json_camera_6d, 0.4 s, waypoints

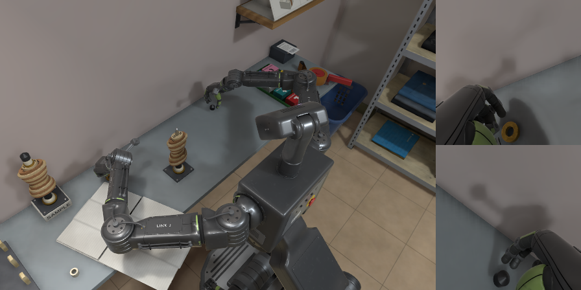R -24 -205 1616, -6 67 74, -73 -53 43, 41, tips 15 19 124, 23 75 126, 6 75 125, -10 40 67, -21 39 59. L -425 117 1337, -2 61 79, 88 39 -27, 25, tips 17 -19 106, 16 -75 108, 6 -44 74, -10 -40 66, -21 -39 60. Base. Camera 1123, 6 -67 -74
{"right": {"position": [-0.024, -0.205, 1.616], "rotation": [-0.679, 0.519, -0.519, -0.732, -0.532, 0.425], "gripper": 0.041, "thumb": [0.015, 0.019, 0.124], "index": [0.023, 0.075, 0.126], "middle": [0.006, 0.075, 0.125], "ring": [-0.010, 0.040, 0.067], "little": [-0.021, 0.039, 0.059]}, "left": {"position": [-0.425, 0.117, 1.337], "rotation": [0.470, -0.696, 0.543, 0.882, 0.385, -0.271], "gripper": 0.025, "thumb": [0.017, -0.019, 0.106], "index": [0.016, -0.075, 0.108], "middle": [0.006, -0.044, 0.074], "ring": [-0.010, -0.040, 0.066], "little": [-0.021, -0.039, 0.060]}, "base": [0.000, 0.000, 0.000]}

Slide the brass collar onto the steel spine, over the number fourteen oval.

{"right": {"position": [-0.024, -0.204, 1.616], "rotation": [-0.679, 0.519, -0.519, -0.732, -0.533, 0.425], "gripper": 0.041, "thumb": [0.015, 0.019, 0.124], "index": [0.023, 0.075, 0.126], "middle": [0.006, 0.074, 0.125], "ring": [-0.010, 0.040, 0.067], "little": [-0.021, 0.040, 0.059]}, "left": {"position": [-0.440, 0.135, 1.356], "rotation": [0.469, -0.696, 0.543, 0.883, 0.385, -0.270], "gripper": 0.026, "thumb": [0.016, -0.019, 0.106], "index": [0.016, -0.075, 0.108], "middle": [0.006, -0.044, 0.074], "ring": [-0.010, -0.040, 0.066], "little": [-0.021, -0.039, 0.059]}, "base": [0.000, 0.000, 0.000]}
